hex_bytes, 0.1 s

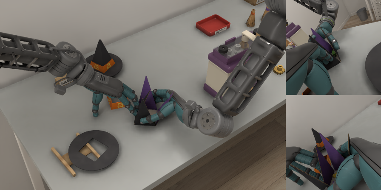R 7 788 762, -91 41 6, 6 0 100, 76, tips 15 2 125, 21 93 126, 4 93 125, -12 94 121. L -81 801 760, 16 99 -2, -98 16 6, 96, tips 16 12 123, 21 -106 124, 4 -107 125, -13 -107 121. Base. Camera 826, 0 69 72, 100 0 0

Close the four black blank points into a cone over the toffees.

8027FB80B80080080027E80080080080080080080080080080080080080081A80F7AF7F8808000800800800800800800800800800800800800800800800
